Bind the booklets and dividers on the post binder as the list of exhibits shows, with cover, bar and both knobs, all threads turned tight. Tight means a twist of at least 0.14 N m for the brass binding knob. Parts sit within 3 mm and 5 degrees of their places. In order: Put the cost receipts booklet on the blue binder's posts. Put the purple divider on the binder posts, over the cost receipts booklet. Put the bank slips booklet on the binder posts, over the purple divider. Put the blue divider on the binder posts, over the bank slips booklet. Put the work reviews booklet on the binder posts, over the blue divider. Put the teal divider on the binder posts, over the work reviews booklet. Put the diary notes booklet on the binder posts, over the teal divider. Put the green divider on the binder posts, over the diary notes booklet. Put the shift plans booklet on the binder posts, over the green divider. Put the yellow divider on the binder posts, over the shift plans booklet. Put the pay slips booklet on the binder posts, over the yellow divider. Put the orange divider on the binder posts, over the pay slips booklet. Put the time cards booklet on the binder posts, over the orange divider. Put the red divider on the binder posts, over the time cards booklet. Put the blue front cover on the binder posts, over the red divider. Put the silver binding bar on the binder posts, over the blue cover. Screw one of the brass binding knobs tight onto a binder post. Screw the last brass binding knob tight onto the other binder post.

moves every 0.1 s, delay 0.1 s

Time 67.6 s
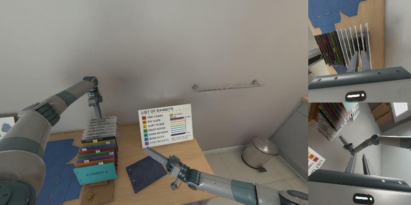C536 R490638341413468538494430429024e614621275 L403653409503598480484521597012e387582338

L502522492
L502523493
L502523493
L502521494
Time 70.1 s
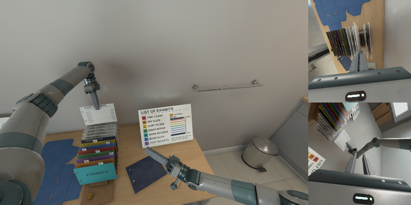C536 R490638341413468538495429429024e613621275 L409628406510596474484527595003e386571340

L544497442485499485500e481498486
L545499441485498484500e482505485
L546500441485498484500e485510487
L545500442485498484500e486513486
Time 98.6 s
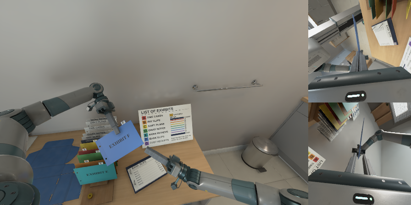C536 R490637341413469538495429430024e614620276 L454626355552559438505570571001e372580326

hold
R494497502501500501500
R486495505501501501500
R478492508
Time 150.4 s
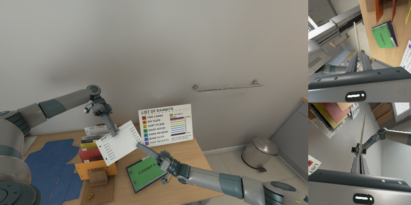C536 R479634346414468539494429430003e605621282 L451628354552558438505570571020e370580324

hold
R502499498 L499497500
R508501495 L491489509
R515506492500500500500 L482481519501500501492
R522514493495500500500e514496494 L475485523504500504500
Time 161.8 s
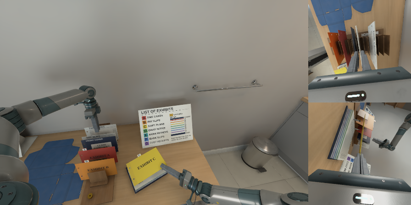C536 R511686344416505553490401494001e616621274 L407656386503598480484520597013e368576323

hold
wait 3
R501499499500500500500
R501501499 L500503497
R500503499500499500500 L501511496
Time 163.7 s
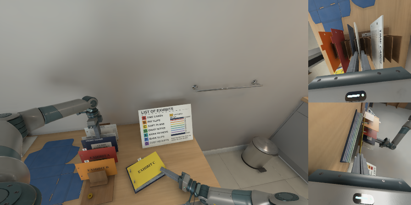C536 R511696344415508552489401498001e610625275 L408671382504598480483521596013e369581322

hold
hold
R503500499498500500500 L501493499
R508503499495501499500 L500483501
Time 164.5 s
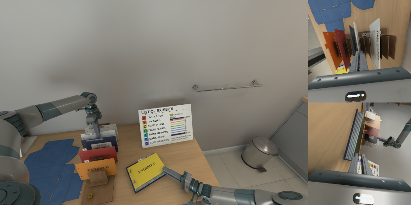C536 R517698345416513552488401506013e614621275 L408660384504598480483521596003e368577323

R537489504503500500511 L500433510
R514471501511499501500 L503432507498500499500
R489455498517498501500 L513443497495500495500
R472445495521498501500 L527461482490499490500e507493509
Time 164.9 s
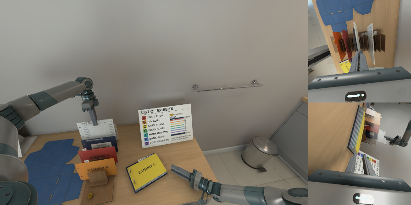C536 R527693347416511553488401500024e619616275 L407638388505598479483522596003e368571325

R465442494523498502500 L539480469486499486500e506500506
R462442493524498502500 L545491461484499484500
R461442493524498502500 L548494459484499483500
R461442493523498502500 L548496459483498482500
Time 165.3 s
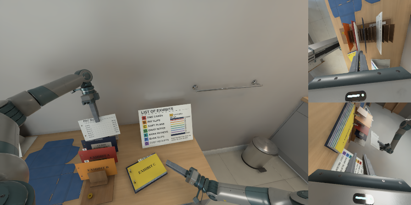C536 R515674345414495552489404474024e621617273 L420630379520591465487538591003e369572326

R461442492523498502500 L548496459483498482500
R461442492523498502500e489502509 L547496459483498482500
R462444492523498502500 L546495460484498483500
R464446492522498502500 L544494462484498484500
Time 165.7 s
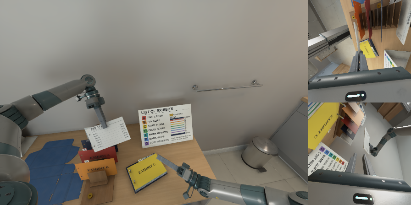C536 R502655343414481546492415449024e618618275 L436629365539577449495557582003e369576325

R469453493519498502500 L539495466486498486500
R476462494515499501500 L531496473489499488500e503510500
R485475496510499501500 L521497482493499492500
L511498490
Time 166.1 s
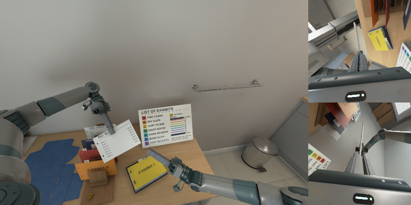C536 R491639341413470540494427432024e614618277 L449628355551561439504569572003e370579324

R498495497
R500498498
hold
hold
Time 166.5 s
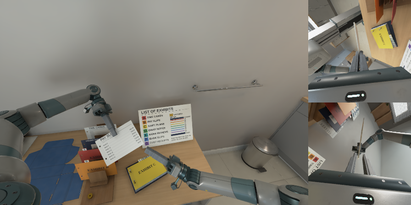C536 R490637341413468538495429429024e614618278 L450628354552559438505570571003e370580324

R493498502
R486496505501501501500
R478493508
R475491509
R476490509
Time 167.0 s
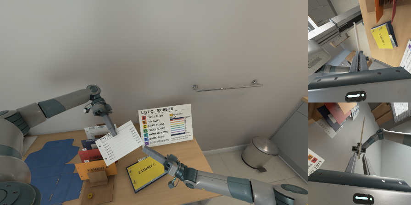C536 R484636343414467538495430429024e609620280 L450628354552559438505570571003e370580324

R481492507
R489495504
hold
hold
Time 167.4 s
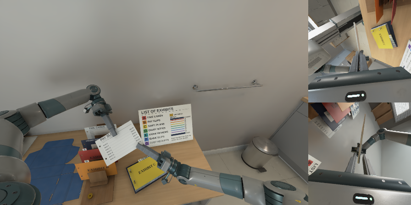C536 R478634346414467539495430429024e605621282 L451628354552559438505570571003e370579324

R501499499500500500476
hold
hold
R500499498 L501498498499500499500
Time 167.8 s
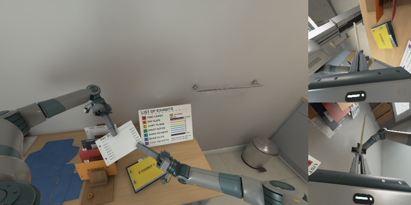C536 R478634346414467539495430429003e605621282 L450628354552559438505570571003e370579324

L501499498499500500517
hold
L501498498500500500500
hold
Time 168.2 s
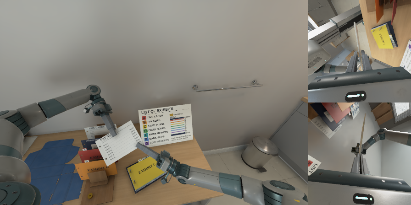C536 R478634346414468539495430429003e605621282 L451628354552558438505571570020e370580324

R502499498 L499497500
R508501495e504497501 L492489509
R516505492499500500500e510496497 L483482518501500500492
R522513493494500500500e514497493 L475487516504500504500
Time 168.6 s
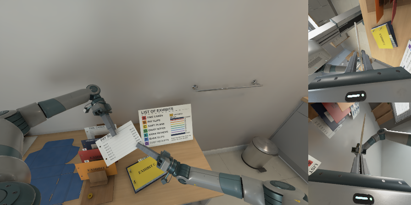C536 R480634345414468539494430429003e607620282 L449626355552558438505571571020e370579324

R525522496488501500500e515498490 L471500505508501508500
R528531498482501500500 L470517491512501513500
R530535498479501500500 L469526483515502516500
R532538499477501499500 L469531479516502517500
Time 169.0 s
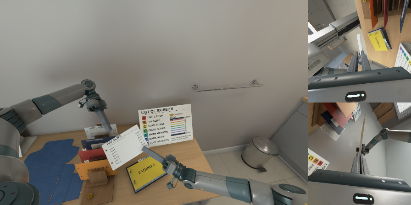C536 R488643344414474544493420441003e613620277 L439627357546569443499564577012e365574320

R533539499477502499500 L469533478517502517500
R533540500476502499500 L469533479517502517500
R533541499476502499500 L469533479516502517500
R533541499476501499500 L469532479516502517500
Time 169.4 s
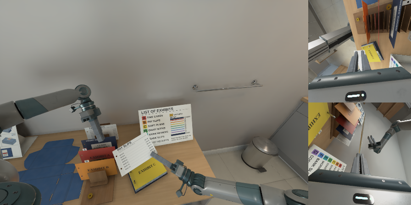C536 R499657344414489551491407465003e619618274 L428639350528586458490546588012e357568310

R532543498478501499500 L469533480516501517500
R526548498482501499500 L472538484515501516500
R518552498487501499500e489505507 L476543490513501513500
R510546499 L484540496508501508500
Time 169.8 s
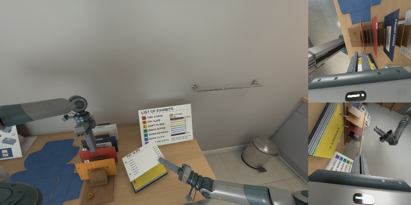C536 R509673345415503553490401490003e621616274 L418652345509596475484527595012e352564304

R504536500 L491532501504501504500
R501523500 L497519502
R500513498
R500506498
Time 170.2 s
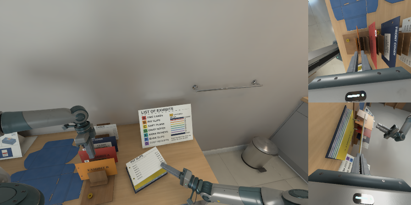C536 R511685344415506553489401494003e616620275 L415662345504598479483521596012e353567304

R501503498
hold
hold
hold
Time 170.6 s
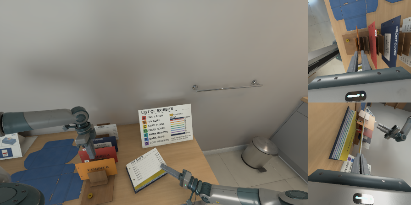C536 R511687345415506553489401494003e615620275 L415662345504598480483521596012e353567305

R500500499500500501500 L501507498
R500502499 L502515496
R500507499 L502523494500500501500
R500513499500501500500 L501526494
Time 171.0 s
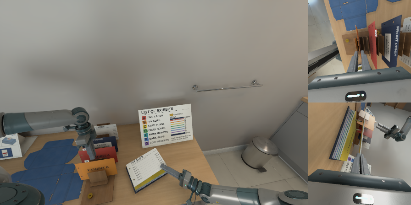C536 R511687345415506553490401494003e614621275 L415666344504598479483521596012e354568305

R500519498501501499500 L501525493
R500521498 L501523494
R501515498501500499500 L502520494
L502517495
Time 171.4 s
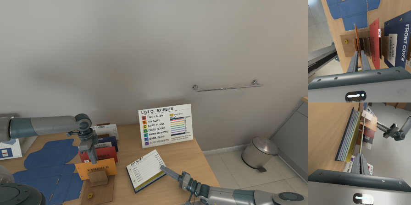C536 R511694344416506553489401493003e610625275 L415675342503598479483521596012e355572306

L501511496
L501505497
hold
R500498499500500500510 L501499499501500500488
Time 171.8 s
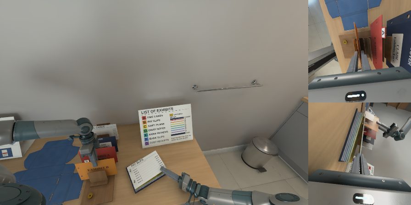C536 R511695344416507553488401493003e610625275 L415679342503598479483521596012e355574306

R500498499500500500509
hold
hold
R501500499 L500497499
R505502499497500501500 L500488501
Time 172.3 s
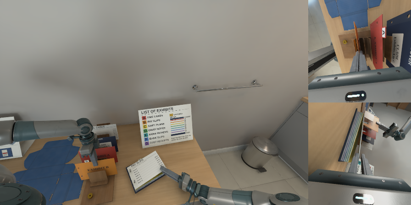C536 R511695345416507553488401493012e610625275 L415679342503598480483521596001e355573306

R509504500493500501500 L499476503
R516505501490501501500 L499459507
R522506502489501501500 L499447509
R533504503 L499438511
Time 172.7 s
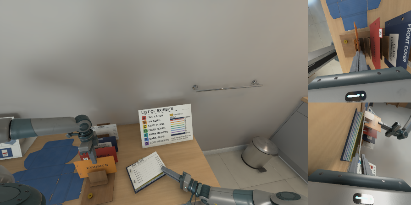C536 R514696345416510553489401502012e612622275 L415670343503598480483520596001e354569305

R541499504497500500512 L499434511500500500500
R537488504504500500500 L501432511499500499500
R523474502510499500500 L505435511497499497500
R497459499516499501500 L516449509493499493500
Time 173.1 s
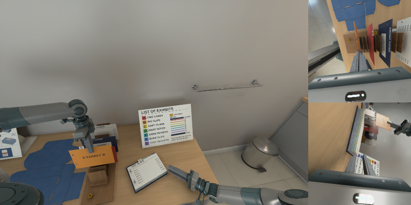C536 R526695347416511553489401504024e618618275 L415648348504598480483521596001e352562304

R477448496520498501500e508494498 L528465507488499488500
R463442494523498501500e502498500 L537480505485499484500e517516526
R460440494524498501500 L540486504483499483500
R459440493525498501500 L540488503484498483500
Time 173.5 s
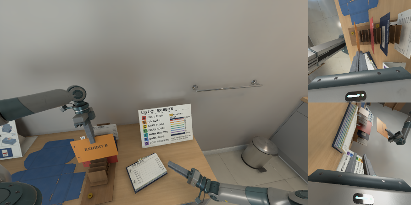C536 R519678346415498552490402480024e620617274 L424636351518593467486536592001e356566310

R460440492525498502500 L540488502484498483500
R460440491524498502500 L540488502484498483500
R460440491524498502500 L539488503484499483500
R460442491523498501500e487500512 L538488503485498484500
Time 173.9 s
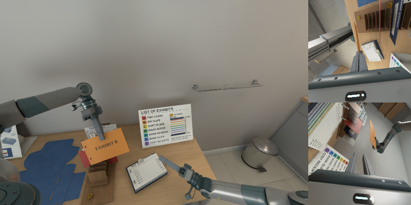C536 R504658344414483548492412453024e618618274 L437632352536579450494555583001e363573318

R463446492522498501500 L535488503486498485500
R470455493518498501500 L529490502488498487500
R478466494514499501500 L521492501491499490500
R488480495508499501500 L513495500
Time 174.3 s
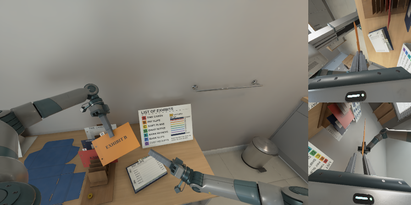C536 R492641341413471540494426433024e615618278 L448629353550562439503569573001e369580323

hold
hold
hold
hold
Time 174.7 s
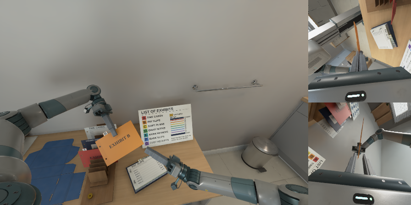C536 R490637341413468538495429430024e614618278 L451628354552559438505570571001e370580324

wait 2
R493498502501500500500
R485496505
R477494509
R474492510
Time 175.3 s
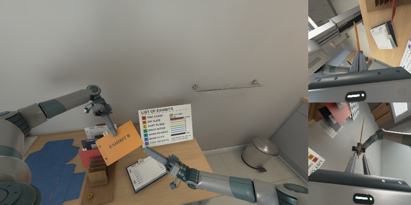C536 R487637342413468538495430429024e610619280 L450628354552559438505570571001e370580324

R476491510500501501500
R481491508
R489495504 L501498498
hold
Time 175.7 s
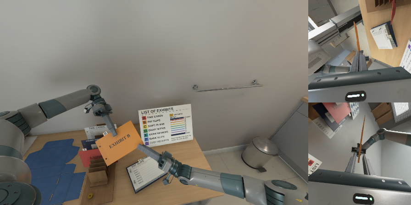C536 R479635346414468538495430429024e605620283 L451628354552559438505570571001e370580324

hold
R501498499500500500476
hold
hold
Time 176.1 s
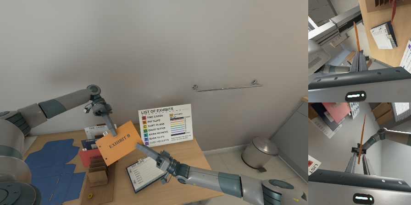C536 R478634346414467539495430429001e604620283 L451628354552559438505570571001e370580324

hold
L501499498500500500519
hold
R501499498
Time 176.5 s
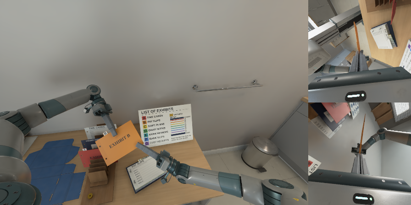C536 R478634346414468538495430429001e604620283 L451628354552559438505570571020e370580324

hold
R502499497 L499497500
R508501495 L491489509
R515506493 L482481520501500501493
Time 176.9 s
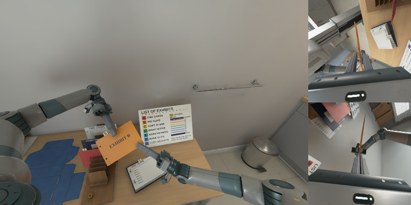C536 R479634346414468539495430429001e605620283 L450627355552559438505570571020e370580324

R522514493495500500500 L473483530504501504500
R525522496488501500500e516496493 L468494535507501508500
R528530498482501499500e519495491 L463508538511502512500e511491514
R530535499478501499500e519495490 L461518539514502516500
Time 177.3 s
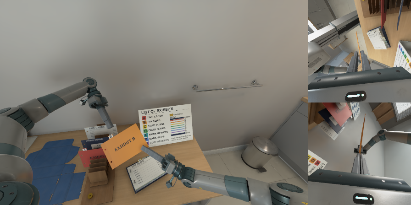C536 R487641344414473543494422438001e611619279 L439624366547566442501566575013e373578327

R532537499477501499500e520495489 L458522540517502518500
R533539498476502499500e519494490 L458523541518502518500
R533539499477502499500 L457523542518502518500
R533540498476502499500 L457523543517502519500
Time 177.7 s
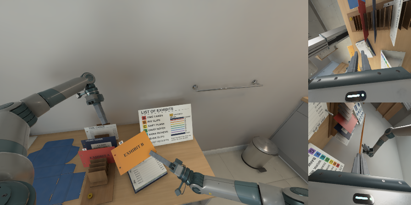C536 R498655345414487550491408462001e618617275 L425632381531584455491550586013e375575330

R533540499477502499500 L457523543518502519500
R532543498477502499500 L458524543517502519500
R526547498482501499500 L461530540516502517500
R518550498487501499500 L467536536513501514500
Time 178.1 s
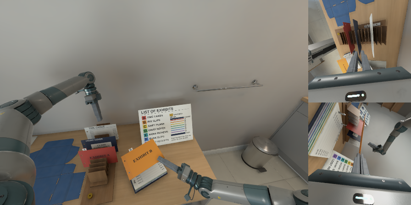C536 R508669345415502553490401488001e622615274 L410640396512595472484530594013e377574333

R510546498493500500500 L478537526509501509500
R504536499 L488532517506501505500
R501523499 L496519508
R500514498 L499509502
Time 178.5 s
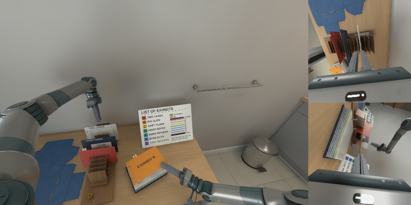C536 R511683344415505553490401494001e617619274 L404652403504598479483521596013e381578334

R500506498 L501501498501500501500
R501503499
hold
hold
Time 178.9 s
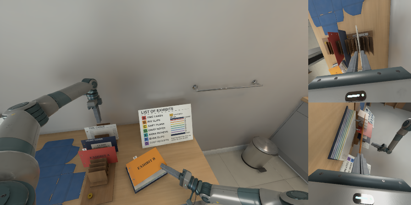C536 R511686345415505553490401494001e616620275 L404653403503598480483521596013e380578335

hold
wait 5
L500498499
hold
hold
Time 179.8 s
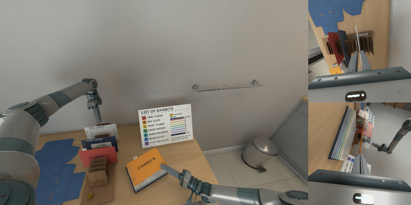C536 R511686344415506553490401494001e616620274 L404652404503598480483521596013e381578334

L501498498
hold
L501500498
R501501497 L501506496
R501504497500501499500 L502514494
R501510497 L502521493
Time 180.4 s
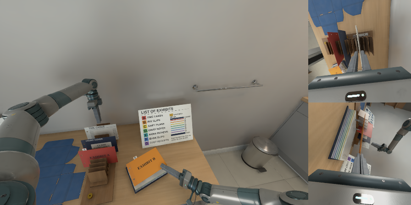C536 R511686344415506553490401494001e615620274 L404655403503598480483521596013e380579334

R500514498 L502524493
R500520498 L501524493e504508501
R500521498 L501523493
R500515498 L501520494
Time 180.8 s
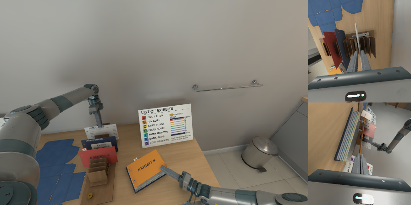C536 R511693344416506554489401494001e612624274 L405663401503598480483521596013e380582333

L501517494
L502510496
R501499499
L501500498
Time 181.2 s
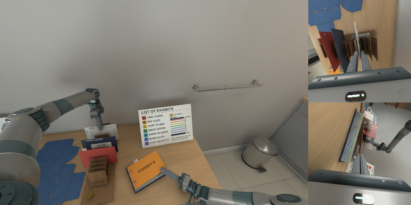C536 R511695344416506554489401494001e611625274 L405668400503598480483521596013e381584333

R501499499500500500512 L500499498500500499487
hold
R500499499
hold
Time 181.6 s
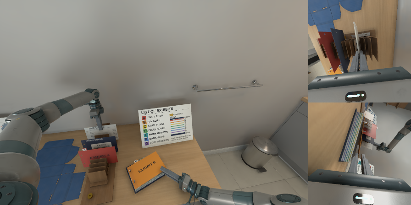C536 R511695344416507554489401494013e611625274 L405668400504598480483521596003e381584333

R501499499500500501500 L501497499
R505501499497500501500 L501488501
R510503500494500502500 L500475503
R519504502492501502500 L499457506
